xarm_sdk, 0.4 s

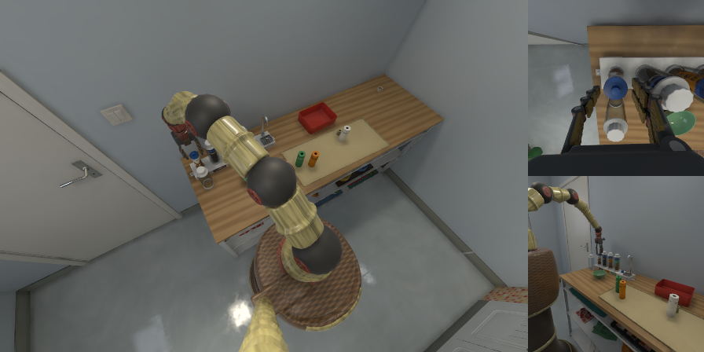R 752 203 180, 1 0 -100, 5 -100 0, 66. Base. Camera 39 164 1054, 41 -23 -88, -48 -88 1
arm.set_servo_cartesian([752.4, 203.4, 180.3, 180.0, -0.4, 2.6])
arm.set_gripper_position(424)
base.move(0.0, 0.0, 0.0)

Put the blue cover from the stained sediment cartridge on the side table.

arm.set_servo_cartesian([752.9, 203.9, 180.5, 180.0, -0.4, 2.6])
arm.set_gripper_position(134)
base.move(0.1, 0.1, 0.0)
